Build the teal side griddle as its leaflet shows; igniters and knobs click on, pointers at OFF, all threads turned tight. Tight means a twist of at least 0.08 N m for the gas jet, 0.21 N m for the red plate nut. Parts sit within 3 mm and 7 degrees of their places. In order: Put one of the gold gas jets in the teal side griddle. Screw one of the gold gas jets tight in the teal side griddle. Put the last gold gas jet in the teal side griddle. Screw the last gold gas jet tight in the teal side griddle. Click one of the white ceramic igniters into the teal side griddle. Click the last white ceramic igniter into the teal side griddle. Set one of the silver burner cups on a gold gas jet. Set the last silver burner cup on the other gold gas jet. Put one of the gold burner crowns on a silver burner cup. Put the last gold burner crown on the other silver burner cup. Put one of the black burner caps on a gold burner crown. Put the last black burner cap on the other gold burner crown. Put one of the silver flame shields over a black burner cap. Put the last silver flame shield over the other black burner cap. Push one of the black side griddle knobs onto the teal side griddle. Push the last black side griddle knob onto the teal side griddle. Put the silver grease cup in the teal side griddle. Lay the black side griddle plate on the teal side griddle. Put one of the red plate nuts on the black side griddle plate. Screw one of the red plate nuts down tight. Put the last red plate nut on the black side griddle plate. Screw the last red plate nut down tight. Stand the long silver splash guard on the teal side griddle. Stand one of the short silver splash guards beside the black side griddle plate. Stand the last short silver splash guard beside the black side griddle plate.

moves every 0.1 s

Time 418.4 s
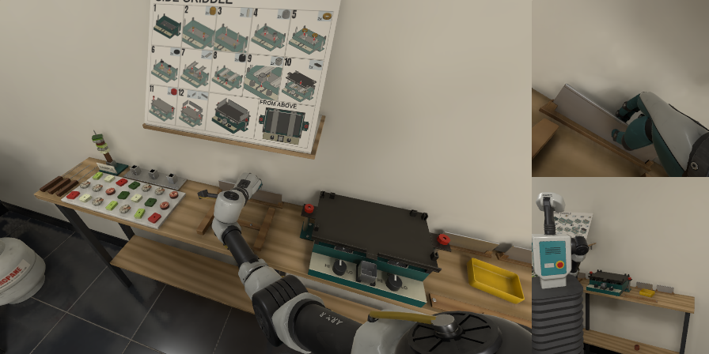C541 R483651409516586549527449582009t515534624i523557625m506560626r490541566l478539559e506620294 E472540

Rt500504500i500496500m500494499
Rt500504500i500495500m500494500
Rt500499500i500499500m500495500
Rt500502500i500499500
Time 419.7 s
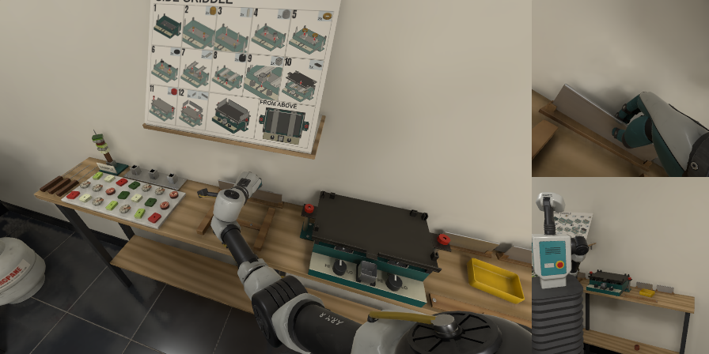C541 R483649409516586548527449582000t515537624i523552625m506552624r490540560l479540554e506620294 E472540

R498476493
R497483493t501515494i499492497r500501498l500501498
hold
hold
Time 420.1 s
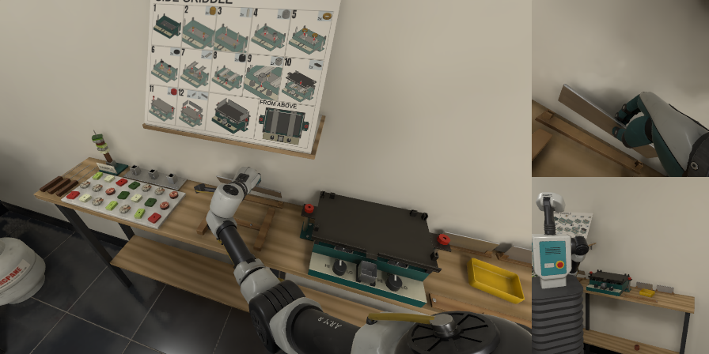C541 R483643407516586549527449582000t515538624i524552625m506552624r490541557l478541552e504621292 E472540

Ri498494497r500501499l500501499
hold
hold
hold
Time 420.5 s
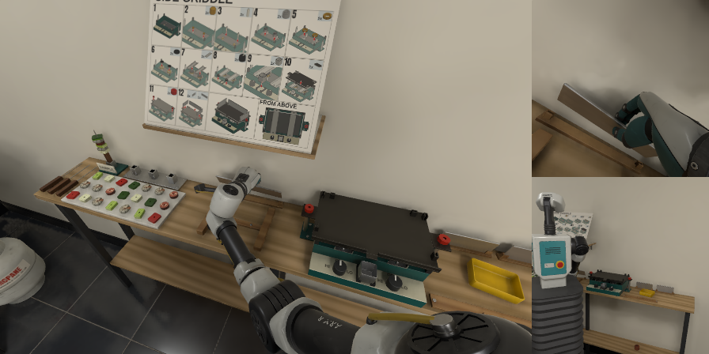C541 R483643407516586549527449582000t515538624i523552625m506552624r490542556l478542551e504620292 E472540

hold
R500497498
hold
R500497498
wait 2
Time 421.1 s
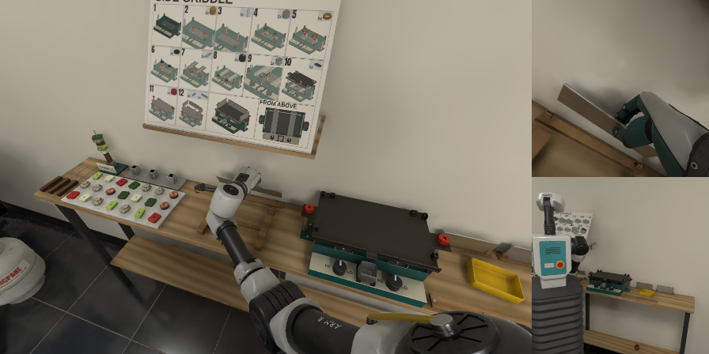C541 R483643407516586549527449582000t515538624i523552625m506552624r490542556l478542551e504621292 E472540

hold
R500487498t500515494i499494498r499501499
R502474496501499500500
R506462492502499499500
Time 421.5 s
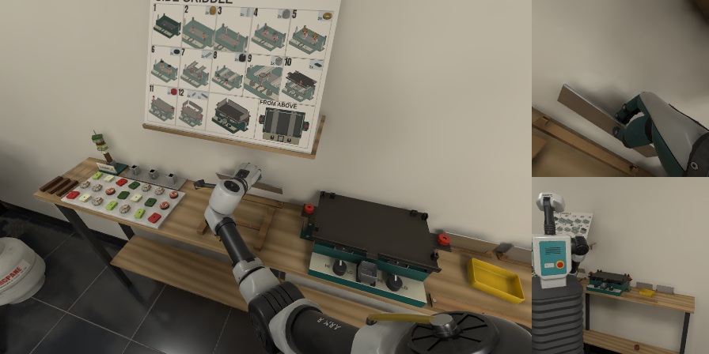C541 R484637406516585549526448581000t515539624i523552625m506552624r490543556l478542551e504621291 E472540

R510459486503499498500
R514457481504499497500
R517458478505499497500
R518459478505499497500
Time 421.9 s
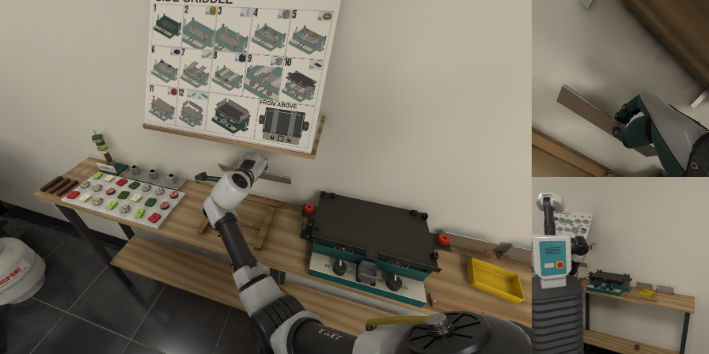C541 R490621400518582554523443579000t515539624i523552625m506552624r490543556l478542551e505624286 E472540

R517460479504499497500
R514467483504499498500
R510475486503500498500
R505486492
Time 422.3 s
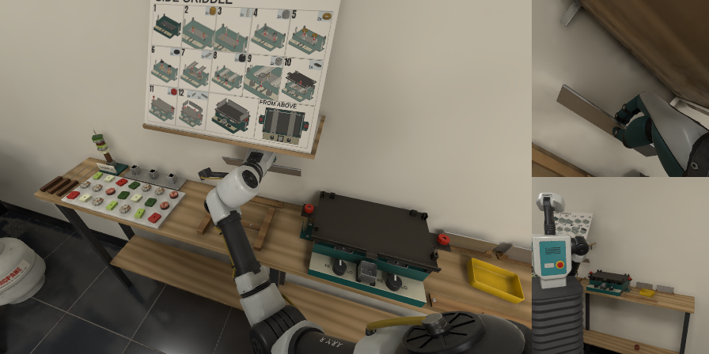C541 R495609394520579558520439576000t515538624i523552625m506552624r490543556l478542551e505626282 E472540

hold
hold
hold
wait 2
B498498500
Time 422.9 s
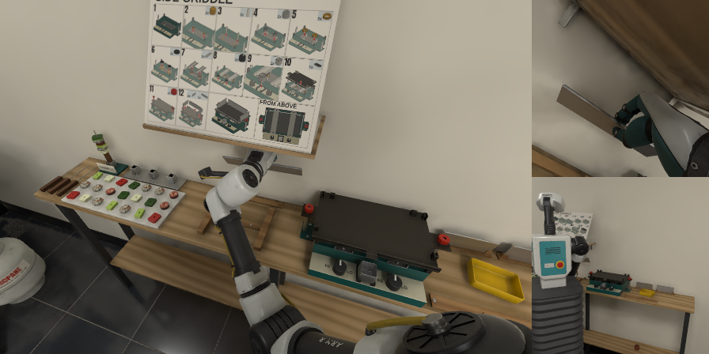C541 R495609394520579558520439576000t515538624i523552625m506552624r490543556l478542551e505626282 E472540

B494494500
B489489500
B484484500
B480480500
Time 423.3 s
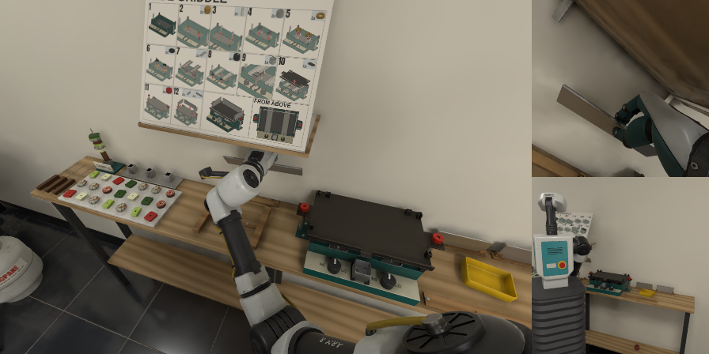C541 R496609393520579558520438576000t515538624i523552625m506552624r490543556l478542551e506626282 E472540

B476477500
B474474500
B471471500
B468468500
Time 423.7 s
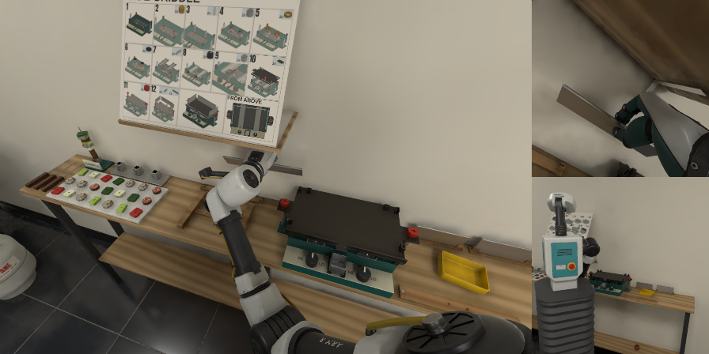C541 R496609394520579558520439576000t515538624i523552625m506552624r490543556l478542551e506626282 E472540

B466466500
B466466500
B465465500
B464464500
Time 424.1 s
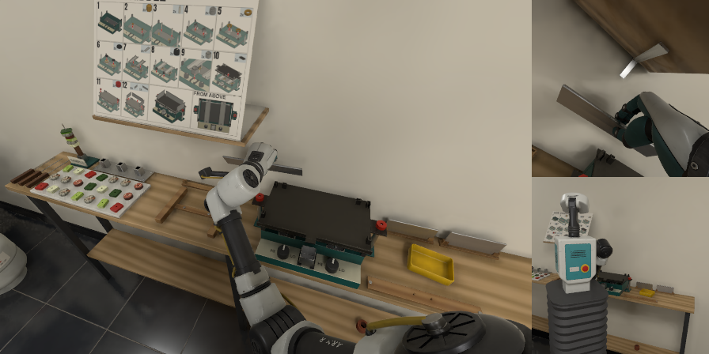C541 R495609394520579558520439576000t515538624i523552625m506552624r490543556l478542551e505626282 E472540

B464465500
B465466500
R499498498 B467467500
B469469500
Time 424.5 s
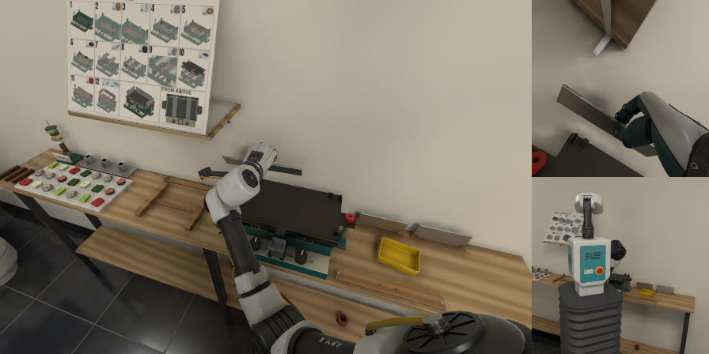C541 R495609394520579558520439576000t515538624i523552625m506552624r490543556l478542551e504626282 E472540

B472472500
B475475500
B479478500
B482482500
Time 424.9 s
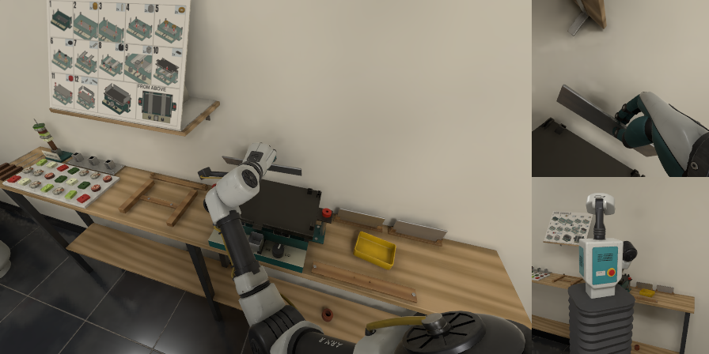C541 R495609394520579558521439576000t515538624i523552625m506552624r490543556l478542551e504626282 E472540

B487487500
B491491500
B495495500
hold
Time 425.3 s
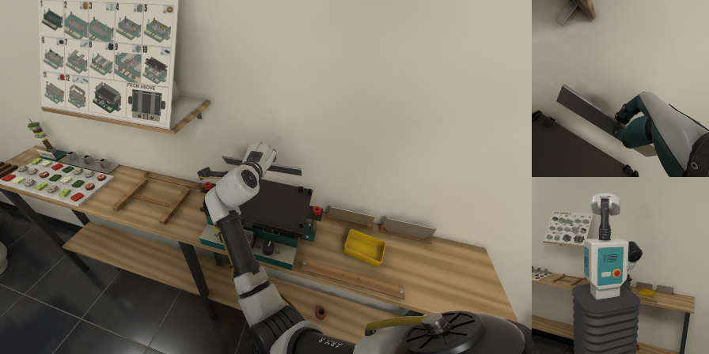C541 R494609394520579558520439576000t515538624i523552625m506552624r490543556l478542551e504626282 E472540

hold
hold
hold
hold
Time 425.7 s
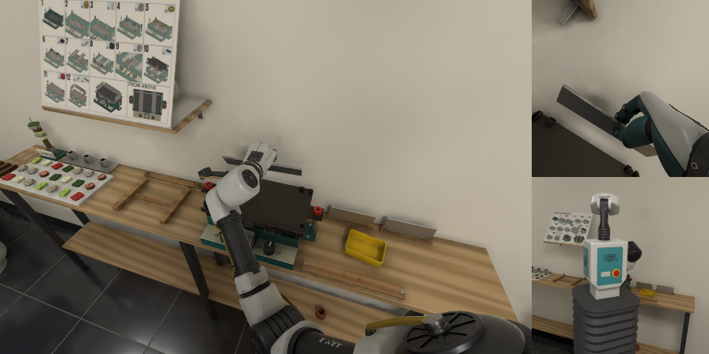C541 R495609394520579558520439576000t515538624i523552625m506552624r490543556l478542551e505626282 E472540

hold
hold
hold
R499499499
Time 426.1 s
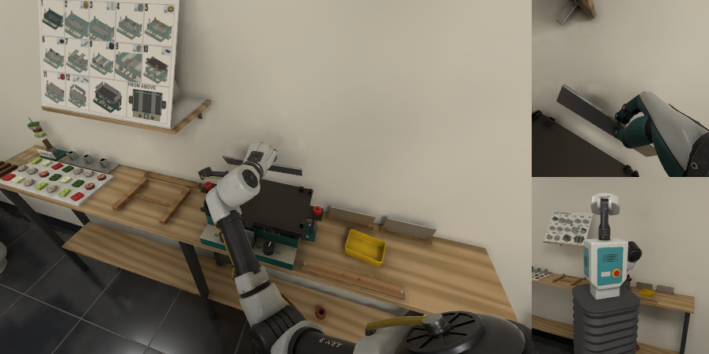C541 R495609394520579558520439576000t515538624i523552625m506552624r490543556l478542551e505626282 E472540

R501502502497500501500
R503506505493500502500
R505510508488501503500
R507514510486501504500
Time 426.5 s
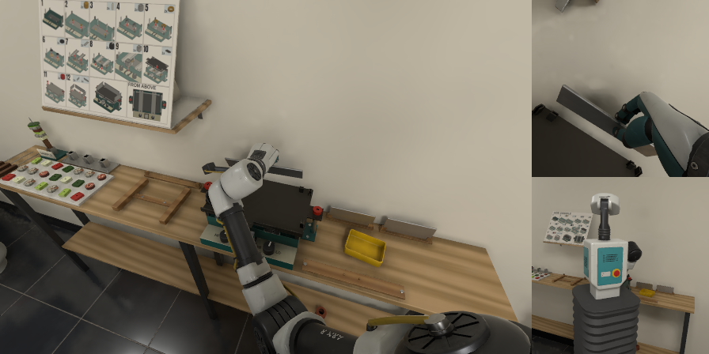C541 R497613396518586549523449583000t515539624i523552625m506552624r490543556l478542551e506624286 E472540

R507515511485501505500
R507514511485500504500
R505511509488500503500
R503507506491500503500
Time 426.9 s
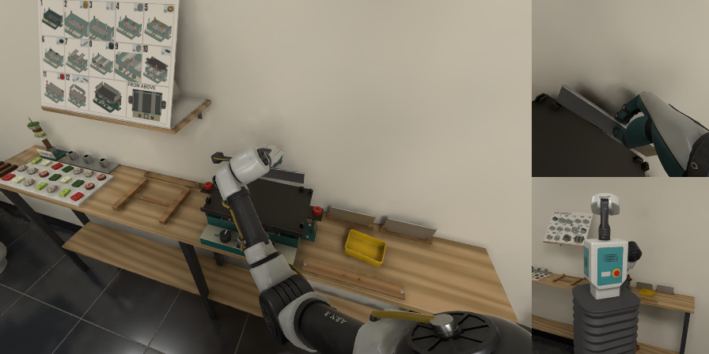C541 R499620400513594532526466590000t515539624i523552625m506552624r490543556l478542551e509621295 E472540

R501503502
hold
hold
R500498499t500516494m499496498
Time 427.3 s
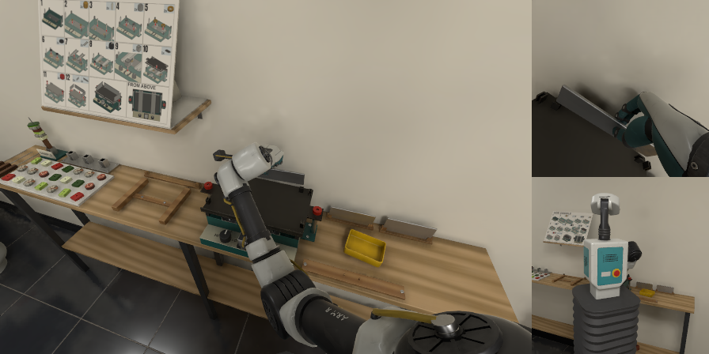C541 R499620400511595529526469591000t515539624i523552625m506552624r490543556l478542551e510620297 E472540

hold
hold
hold
hold
hold
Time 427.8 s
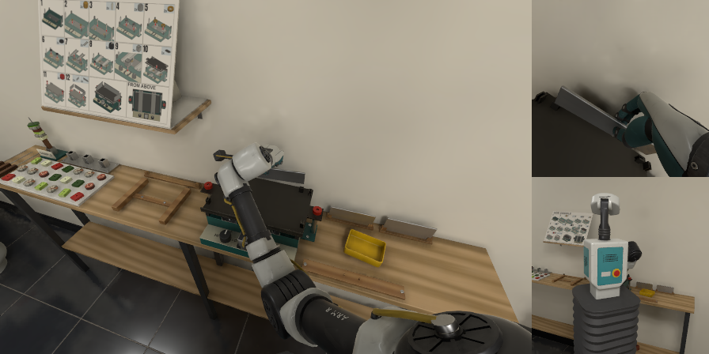C541 R499621401511595529526469591000t514539624i523552625m506553625r490543556l478542551e510620297 E472540

R499498498500502500500
R499499499500504501500
R499500499500505501500
R499499499500504501500
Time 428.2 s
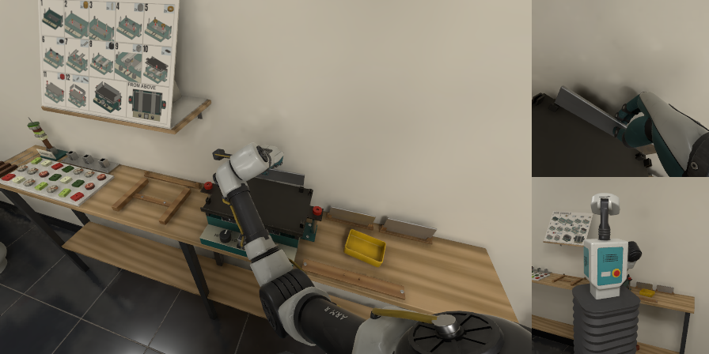C541 R499621401512595528531469590000t514539624i523552625m506553625r490543556l478542551e509619297 E472540

hold
R499498499
hold
hold
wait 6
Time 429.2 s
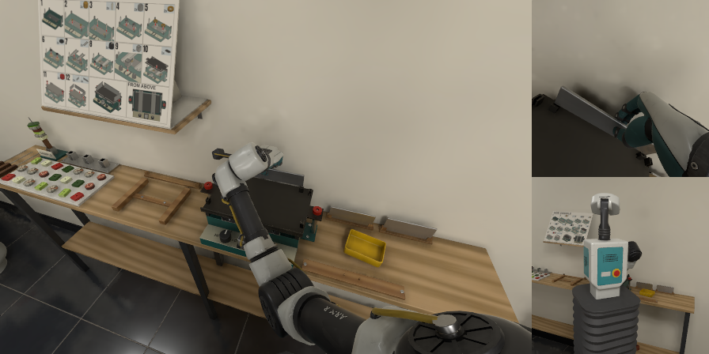C541 R499621401512595528532469590000t514539624i523552625m506553625r490543556l478542551e509619297 E472540

R500498498500501499500
R500499498
R500501498
R499502499500500499500
